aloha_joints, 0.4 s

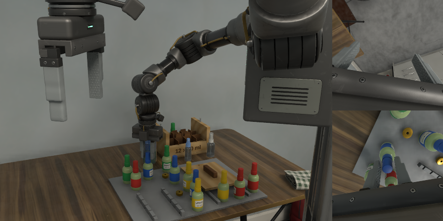R joints 70 40 -105 86 -60 -13 52, 490 -332 860, 0 0 -100, -99 14 0, 29. L joints -7 135 11 125 -61 36 142, 368 445 1300, 0 0 -100, 0 100 0, 110. Torso joints 893. Base. Camera 127 914 1441, 22 -93 -29, -97 -23 0
[-0.131, 2.364, 0.194, 2.180, -1.057, 0.622, 2.484, 1.00, 1.214, 0.704, -1.840, 1.494, -1.048, -0.226, 0.904, 0.26, 0.893, 0.000, 0.000, 0.000]

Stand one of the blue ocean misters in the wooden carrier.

[-0.131, 2.364, 0.194, 2.180, -1.057, 0.622, 2.484, 1.00, 1.214, 0.704, -1.840, 1.492, -1.048, -0.225, 0.902, 0.13, 0.893, 0.000, 0.000, 0.000]
